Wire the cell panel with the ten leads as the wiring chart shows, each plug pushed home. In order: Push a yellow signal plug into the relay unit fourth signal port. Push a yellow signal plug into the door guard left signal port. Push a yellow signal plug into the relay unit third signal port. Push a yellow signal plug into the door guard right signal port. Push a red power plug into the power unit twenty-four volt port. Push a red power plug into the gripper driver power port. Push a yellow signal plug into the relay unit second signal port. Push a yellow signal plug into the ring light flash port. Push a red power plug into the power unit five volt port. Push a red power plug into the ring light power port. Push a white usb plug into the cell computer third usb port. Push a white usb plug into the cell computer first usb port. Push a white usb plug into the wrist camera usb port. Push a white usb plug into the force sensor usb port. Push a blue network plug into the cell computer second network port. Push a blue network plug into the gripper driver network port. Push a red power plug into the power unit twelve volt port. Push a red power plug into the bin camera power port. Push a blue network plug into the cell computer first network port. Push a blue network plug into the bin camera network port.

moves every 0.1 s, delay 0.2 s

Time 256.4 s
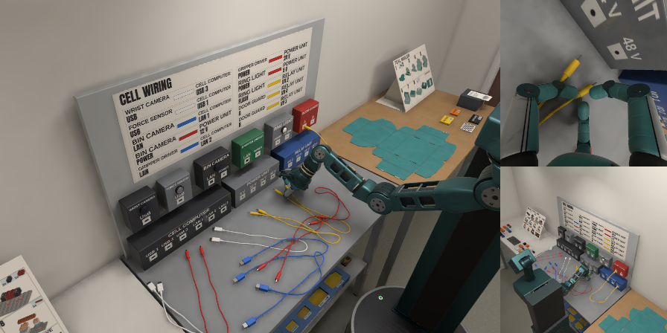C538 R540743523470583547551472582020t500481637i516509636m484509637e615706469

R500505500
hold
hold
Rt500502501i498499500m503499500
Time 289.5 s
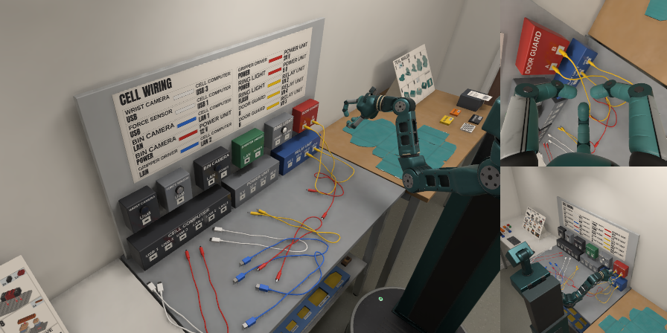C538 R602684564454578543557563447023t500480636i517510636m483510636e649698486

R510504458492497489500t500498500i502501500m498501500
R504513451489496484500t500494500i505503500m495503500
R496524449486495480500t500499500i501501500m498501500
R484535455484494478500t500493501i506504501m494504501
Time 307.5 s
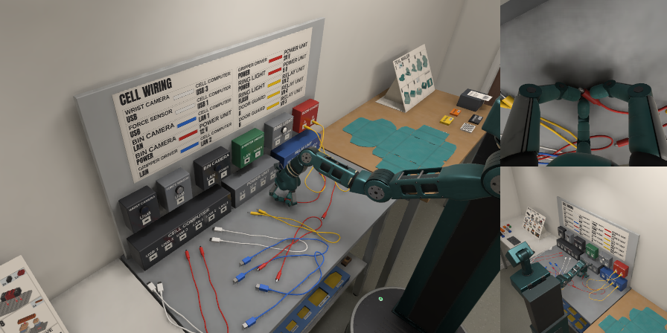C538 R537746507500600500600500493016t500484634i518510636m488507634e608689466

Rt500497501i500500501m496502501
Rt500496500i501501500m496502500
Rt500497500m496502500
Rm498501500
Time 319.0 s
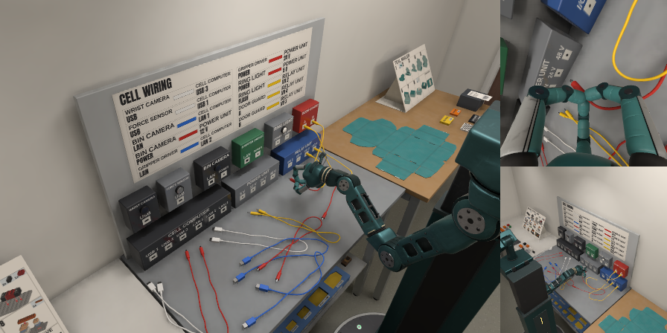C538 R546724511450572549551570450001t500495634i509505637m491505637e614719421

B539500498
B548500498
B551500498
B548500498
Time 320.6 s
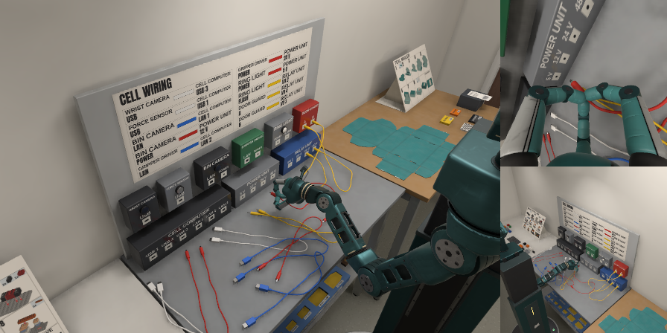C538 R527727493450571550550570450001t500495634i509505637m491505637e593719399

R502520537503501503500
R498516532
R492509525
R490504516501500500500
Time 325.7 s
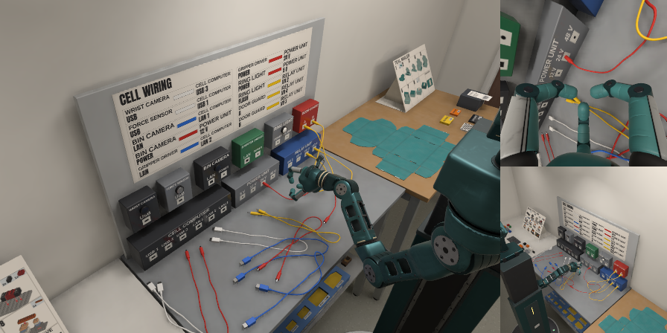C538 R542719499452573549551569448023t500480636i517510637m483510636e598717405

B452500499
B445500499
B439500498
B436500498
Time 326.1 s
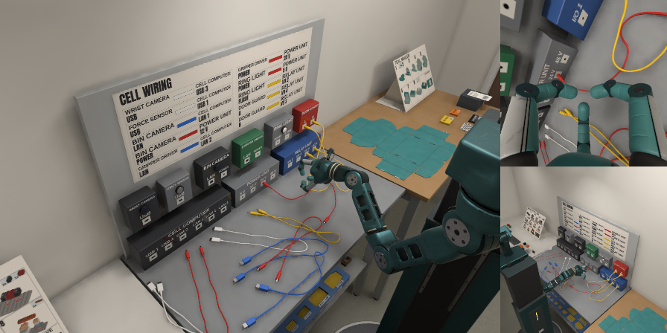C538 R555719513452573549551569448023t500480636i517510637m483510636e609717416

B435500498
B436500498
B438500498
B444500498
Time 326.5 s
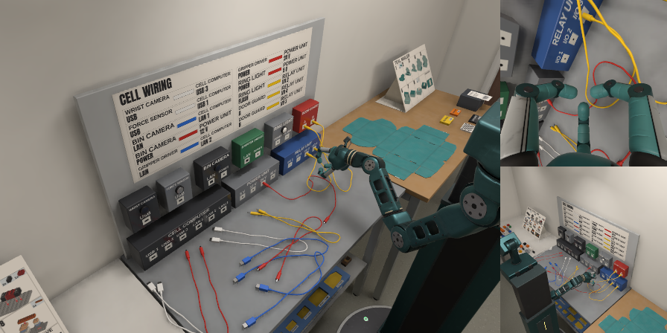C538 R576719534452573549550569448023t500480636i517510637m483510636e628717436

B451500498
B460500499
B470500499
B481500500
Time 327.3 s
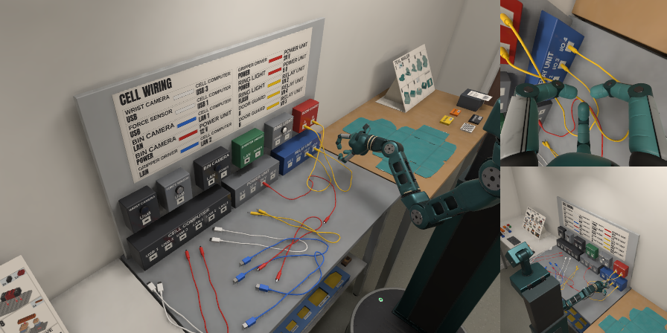C538 R598719556452573550550569447023t500480636i517510637m483510636e652717461

hold
hold
hold
hold
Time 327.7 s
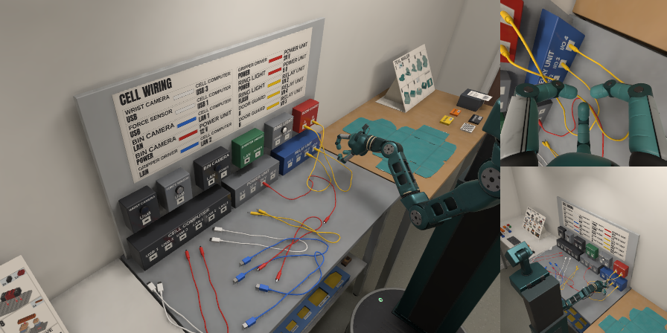C538 R597719556453573550550569447023t500480636i517510637m483510636e652717460

R502498493500498499500
R505496485499494497500
R508493473499489494500
R509491461498483492500i499499499
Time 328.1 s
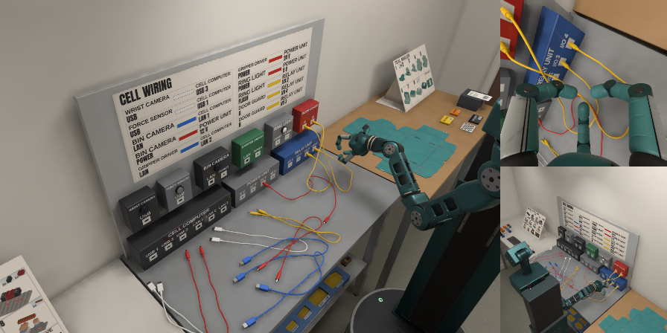C538 R598719553452573548552568449023t500480636i517510637m483510636e652717460

R505492452497474490500i499500500
R500492448496467488500
R493494449496464489500
R487497451496463491500i499500500
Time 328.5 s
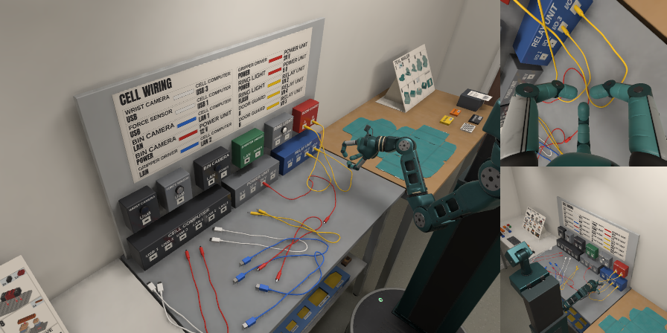C538 R601716535450581532574559467022t500481636i517510636m483510636e655719459

R482498453495462494500t500501500m501500500
R479500454495461496500
R477504454495461499500
R475511455495462501500
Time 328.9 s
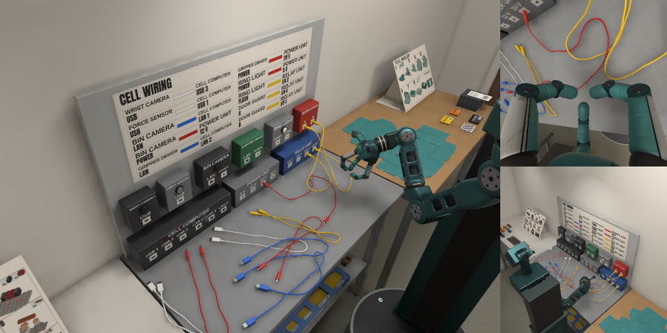C538 R595715513452587500587548510021t500481636i516509637m483510636e653715465

R474524462495464503500
R474537470495469505500
R478540478496479504500
R483536484497489503500
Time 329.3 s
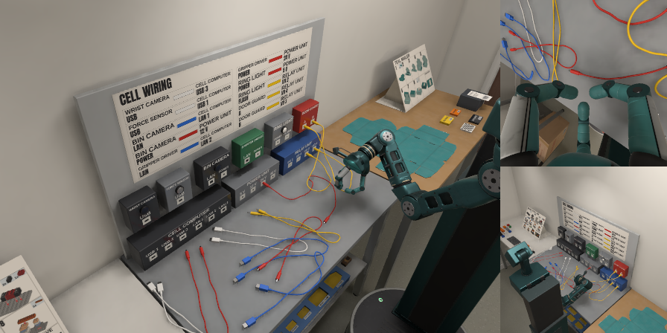C538 R585722494458586469569552551021t500481636i516509637m484509636e646712467

R490526489
R495515493500499500500
R498507497
hold
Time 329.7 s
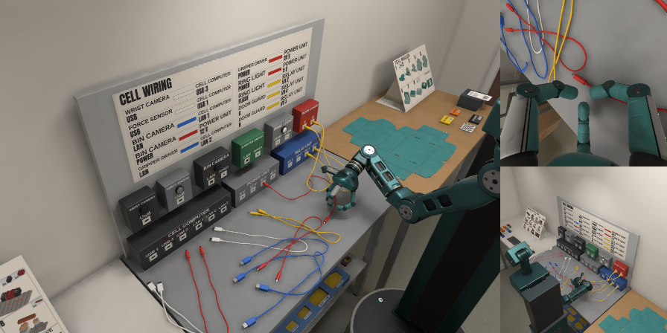C538 R579736487461583460558556559021t500481636i516509637m484509636e642713464

hold
hold
R496503497
R493507494500501500500
R491510492
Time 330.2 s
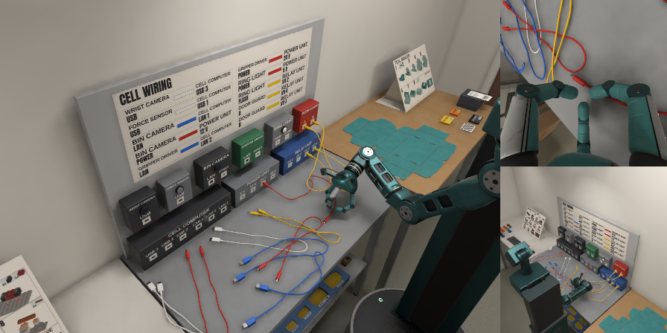C538 R578737487461583460558556559021t500481636i516509637m484509636e642713464

R490512492500501500500
R493514494
R496513496
R498510498
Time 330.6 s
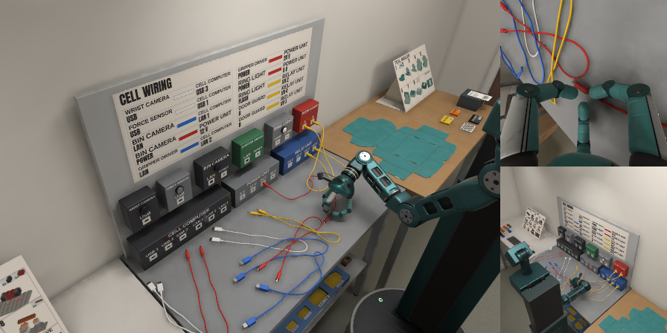C538 R575741484461583461559556558021t500481636i516509637m484509636e641714461

R500507500
R500505500
Rt500502500i498499500m502499500
Rt500504500i496498500m504498500
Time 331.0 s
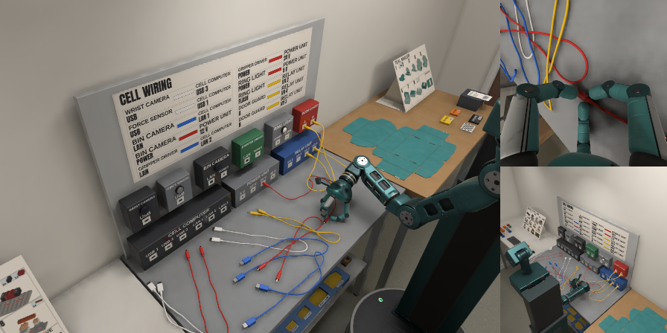C538 R574745483460583461559556558020t500481636i516509636m484509636e641715460

Rt500504500
Rt500504501i496498501m504498501
Rt500504501i496498501m503498501
Rt500504500i496498500m504498500
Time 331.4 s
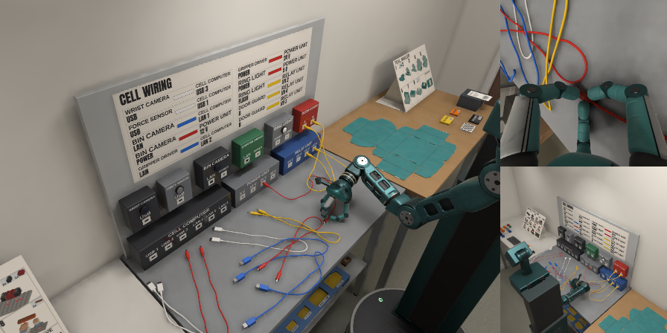C538 R574745483461583461559555559014t500485636i513507636m487508636e641715460

R500504499t500500499i498499500m499500500
Rt500503497i496497496m505497496
hold
Rt500503499i495497496m505497497
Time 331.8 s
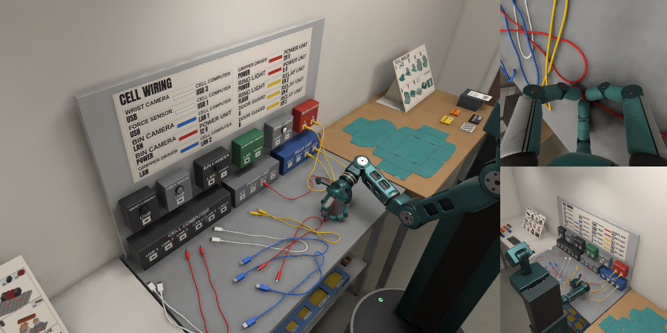C538 R574745483460583461559555559009t500488637i511506637m488507637e641715460

Rm506497497
Rt500502500i494496495m506496496
R500503499t500502500i493496495m507496496
R500500499t500502500i492496494m508496495
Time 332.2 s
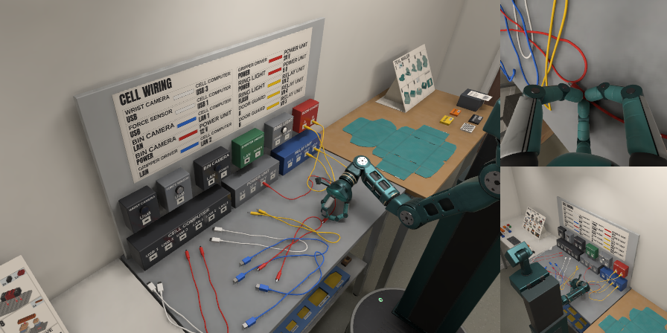C538 R574745483461583461559555559006t500490634i510506636m489506636e641715460

R500495499t500503500i491495493m509495494
R499488499t500503499i490495492m509495493
R500484500i490495491m510495492
R500483500t500503498i489494491m510495492
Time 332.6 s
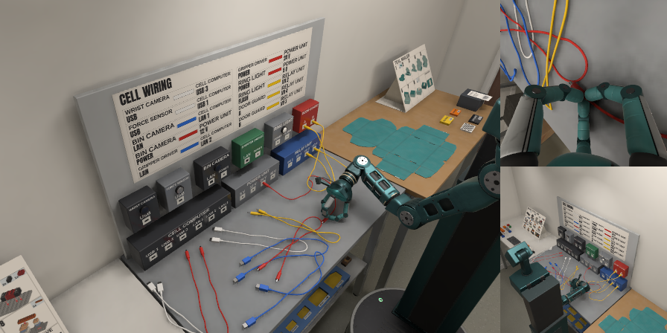C538 R574745483461583461559555558005t500491634i510506636m489506636e641715460

R500483500t500506496m511494491
R500490500i488493491m512493491
R500497500t500506496i487493490
Rt500505497i487493490m513493490
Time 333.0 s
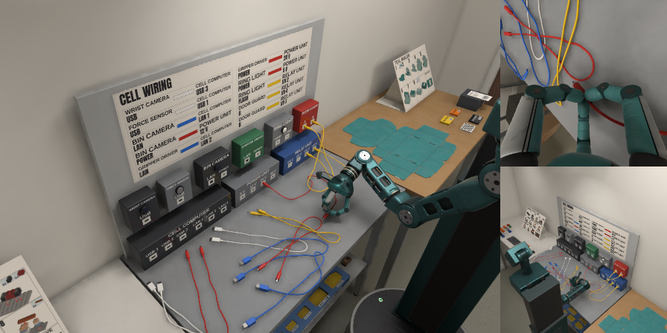C538 R574737483461583461559556558004t500491634i509505636m490506636e641714461

Rt500505497i486492489m513492489
Rt500506497i486492488m514492489
Ri485491488m515491488
Rt500507496i484491487m516491487
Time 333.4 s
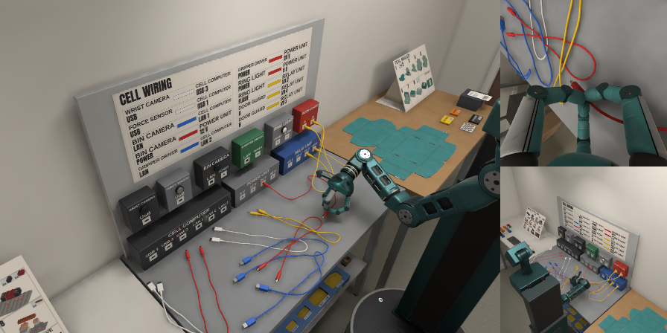C538 R574737483461583461559556558001t500494632i509505636m490506636e640714461

Ri483490486m516491486
Rt500508495i483490485m517490485
R500498500500504501500
R500496500499509501500
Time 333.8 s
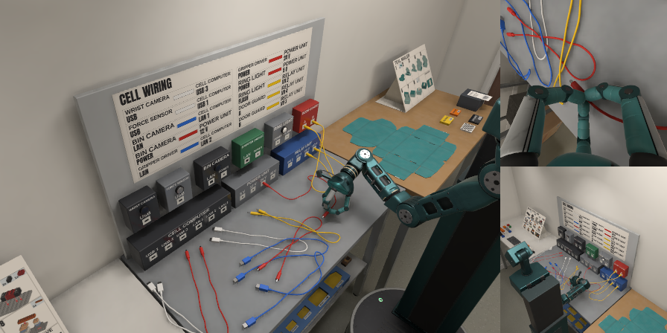C538 R574737483461583461559556558001t500494633i509505637m491505637e640714461

R500494500499518502500
R499492501499527503500
R499491500499533503500
R498491499499537504500
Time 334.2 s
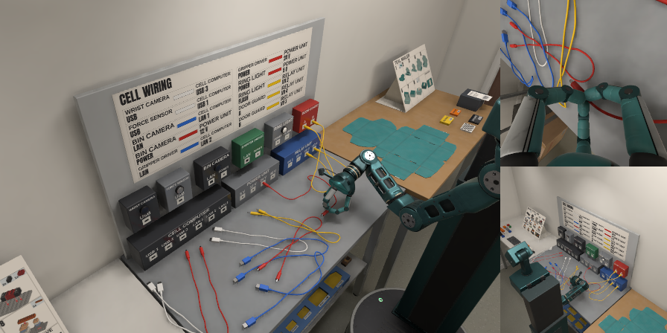C538 R573735483454582466566557548001t500494633i509505637m491505637e644717457

R498492499499539505500
R498492499500539505500
R498493499501535505500t500509494i482490484
R498493500501531504500
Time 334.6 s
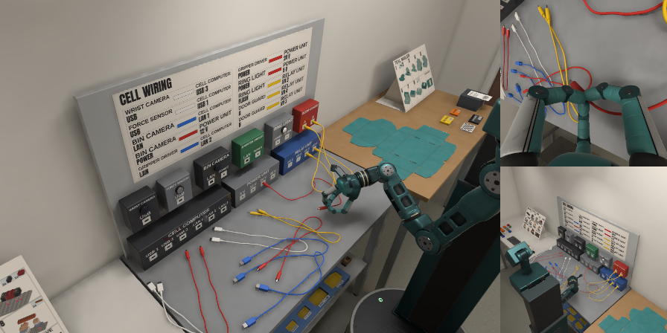C538 R572731484439579494579561507001t500494633i509505637m491505637e654725439

R498494500502528503500
R498495499511522498500
R498496499521515491500
R497496499528511485500
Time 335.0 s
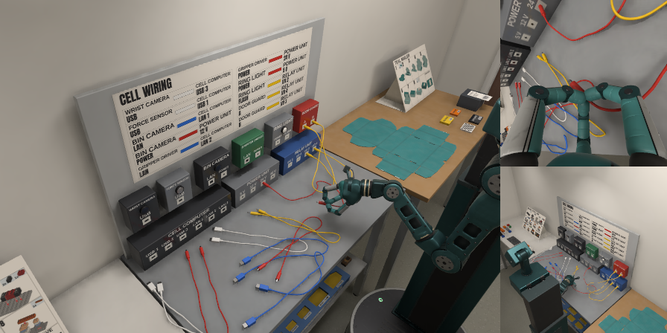C538 R571728485439575525570566471001t500495633i509505637m491505637e661728425

R498497499531508480500
R498497500530506479500
R498497500526506480500
R498497500519506484500
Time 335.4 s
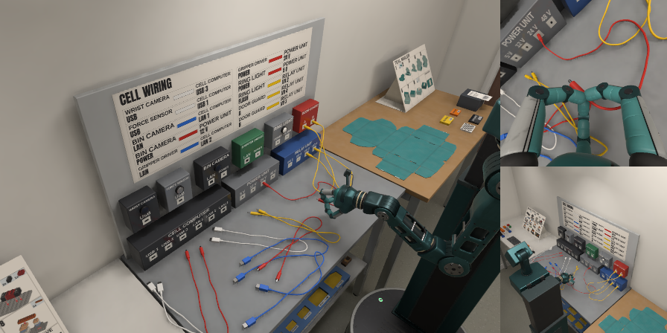C538 R571726485461567563578561483001t500495633i509505637m491505637e661728423

R499498501512505490500
R500499501506503495500
hold
hold
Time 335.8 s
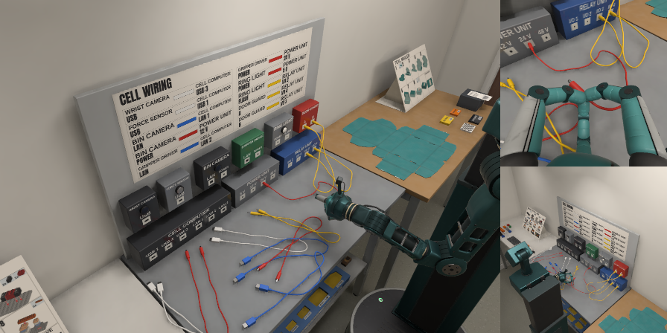C538 R570725486480552583589545493001t500495633i509505637m491505637e657727423

hold
R501500501
R502500502 B502500500
R503499503 B504500500
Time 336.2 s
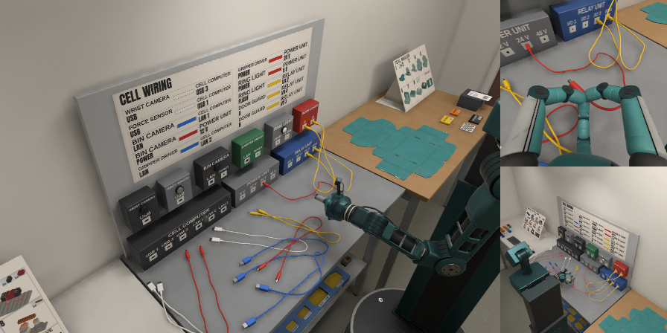C538 R571725486482551584590544493001t500495633i509505637m491505637e657727423

R504499504 B506500500
R505500505 B508500500
R507500506 B510500500
R508500508 B511500500
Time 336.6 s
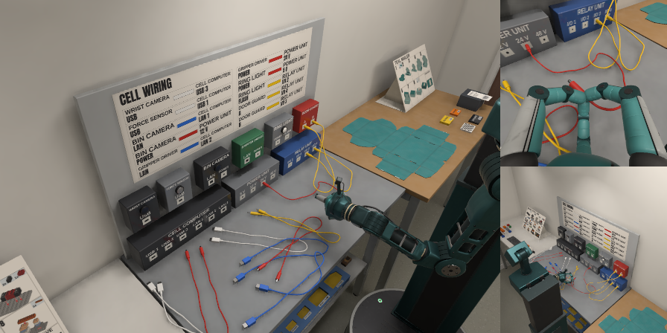C538 R571724486482551584590544493001t500495633i509505637m491505637e657727422

R509500509 B512500500
R510500510 B514500500
R511500510 B515500500
R511500510 B515500500
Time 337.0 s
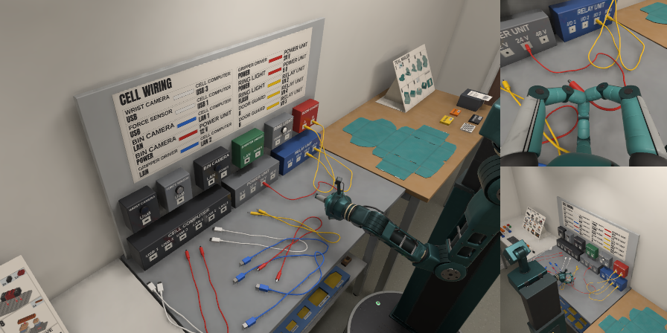C538 R571724486482551584590544493001t500495633i509505637m491505637e656728418

R512500510 B516500500
R512500511 B516500500
R511500511 B516500500
R511500511 B515500500
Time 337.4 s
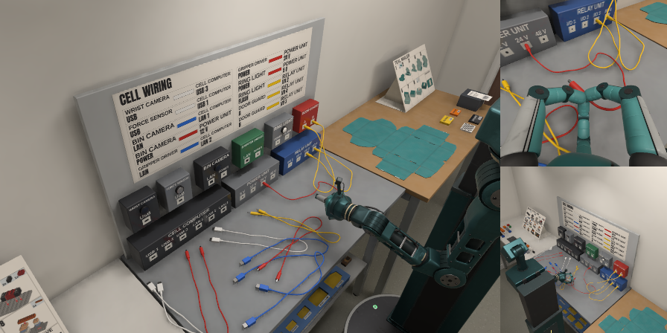C538 R571725486482551584590544493001t500495633i509505637m491505637e654728413

R511500511 B515500500
R511500510 B514500500
R510500509 B513500500
R508499508 B512500500
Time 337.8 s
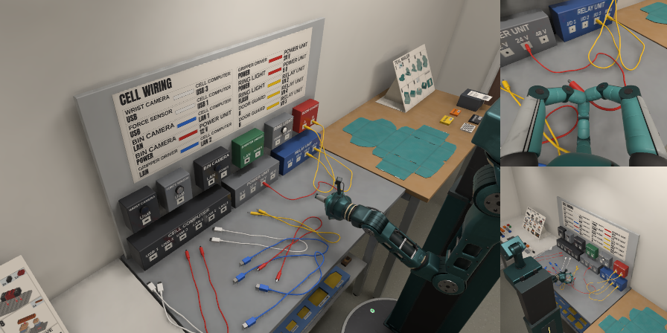C538 R571724486482551584589544493001t500495633i509505637m491505637e651728407

R507499507 B511500500
R507500506 B509500500
R506500505 B507500500
R504500504 B505500500
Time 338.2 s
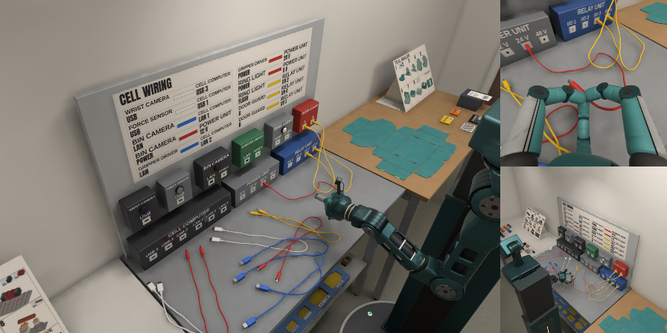C538 R571724486482551584589544493001t500495633i509505637m491505637e648728403

R502500503 B503500500
hold
R501500500
hold
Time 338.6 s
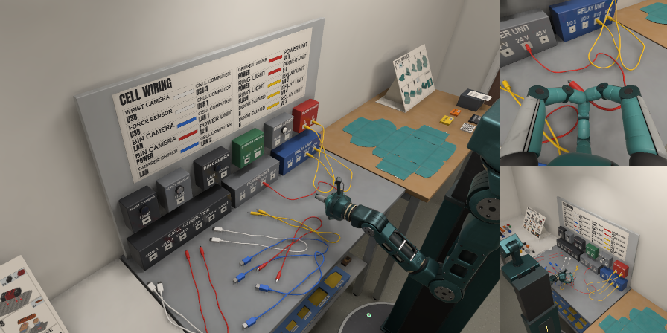C538 R571724486482551584589544493001t500495633i509505637m491505637e647728401

hold
hold
B504500500
B516500501
B532500503
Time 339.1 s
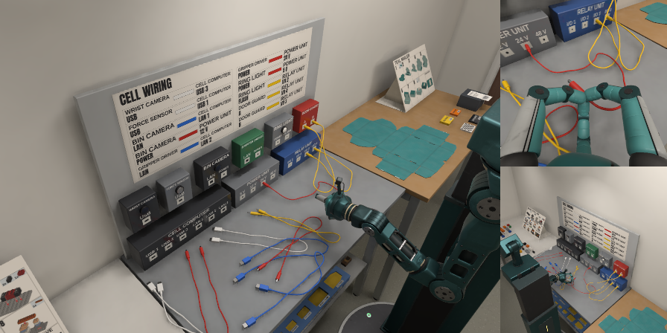C538 R571724486482551584589544493001t500495633i509505637m491505637e647728401

B545500505
B551500505
B550500505
B542500505
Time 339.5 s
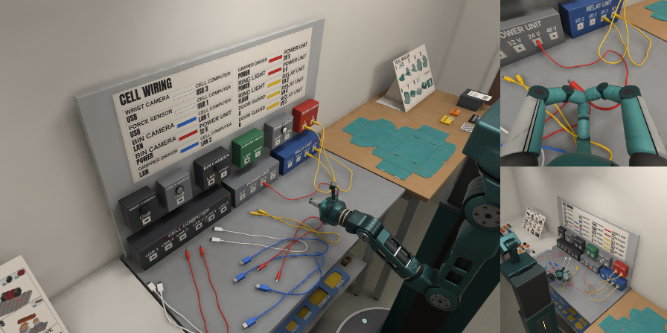C538 R562724477481551584589544493001t500495633i509505637m491505637e639728392

B528500504
B512500501
hold
hold
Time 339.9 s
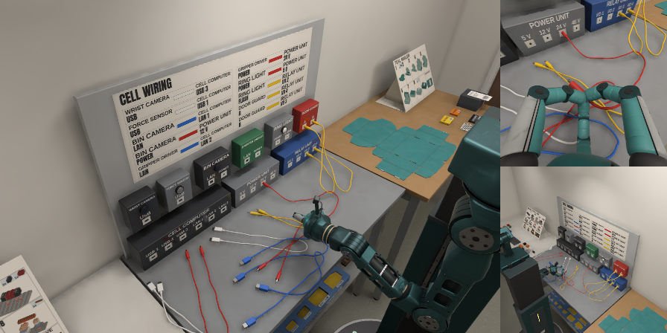C538 R548724462480550584590544495001t500495633i509505637m491505637e626728379

hold
hold
hold
hold
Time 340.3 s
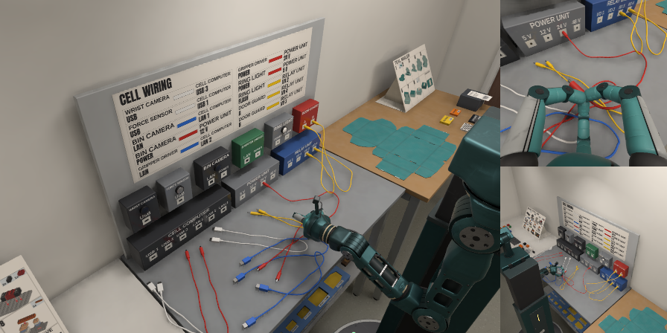C538 R549724463480551584590544494001t500495633i509505637m491505637e626728379

hold
R498497506499500501500
R494494513497500503500
R489490523494501505500
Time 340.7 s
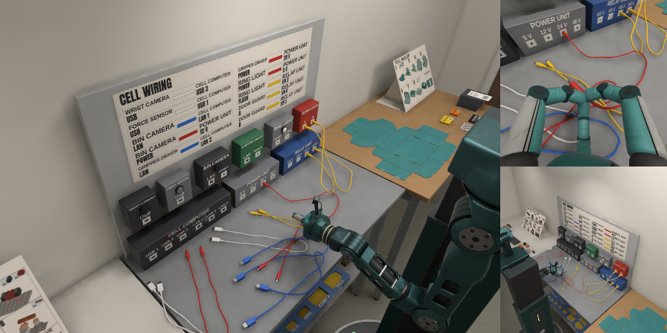C538 R548724462480551584590544494001t500495633i509505637m491505637e626728379

R486486533491501508500
R483482541487502513500
R481480546484502516500
R480479548483503518500
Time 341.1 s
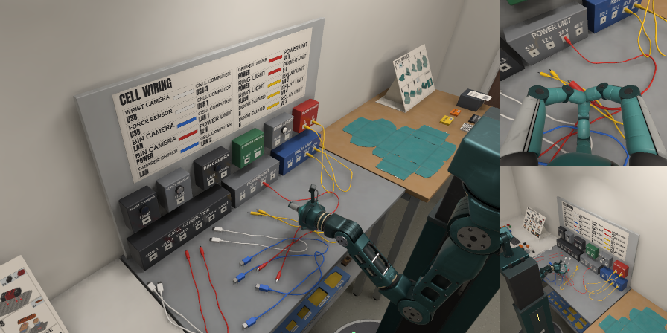C538 R544720472477556579586550489001t500495633i509505637m491505637e617727386

R480478548482504519500
R480479547483504519500
R480479547484504518500
R480482545486504515500m518490484
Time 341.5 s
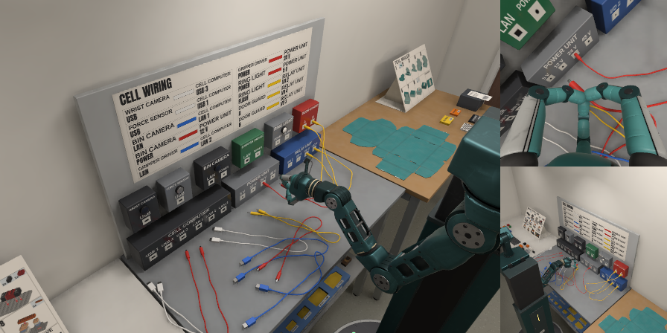C538 R534712492464568564570565470001t500495633i509505637m491505637e602720407

R480485542489504512500
R480491534494503507500
R482496524498501503500
R486500515
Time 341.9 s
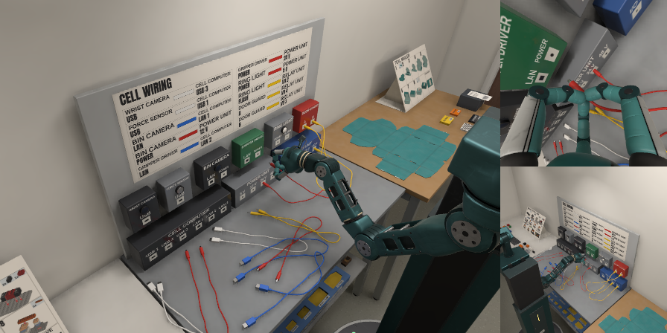C538 R525704511452571551553570451001t500495633i509505637m491505637e594708425

R490501509
R495501504
hold
hold
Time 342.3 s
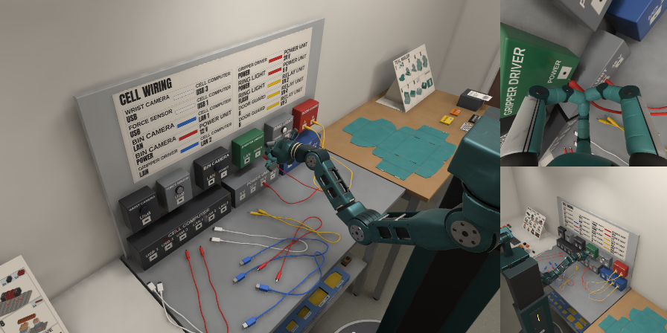C538 R518703519451571550550570449001t500495633i509505637m491505637e589701431

hold
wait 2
R499500500
hold
R499500499
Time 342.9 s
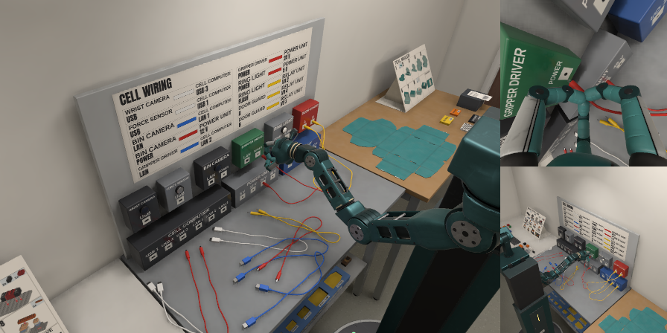C538 R518704520451571550550570450001t500495633i509505637m491505637e589701431

hold
hold
hold
R500500501498500499500
R499500503496499496500
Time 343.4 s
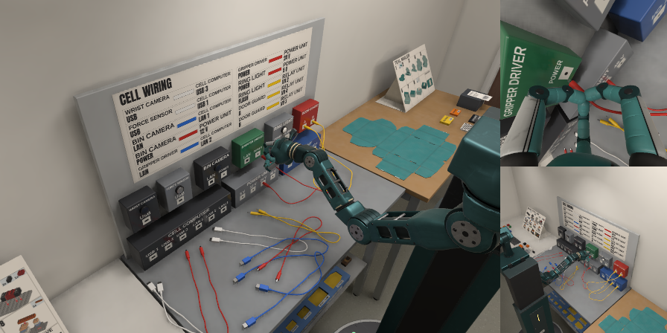C538 R517704519451571550550570450001t500495633i509505637m491505637e589701431

R497499504493498493500
R496499505492497492500
R496499505494498494500
R497499504496499496500
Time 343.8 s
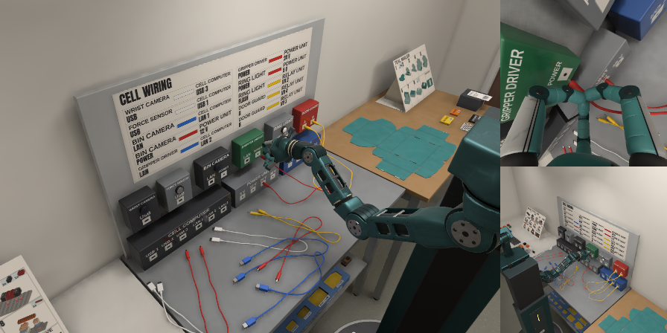C538 R517704520454577545555564447001t500495633i509505637m491505637e587696434

R497499503
R496499504
R496500504
R496500504501500501500
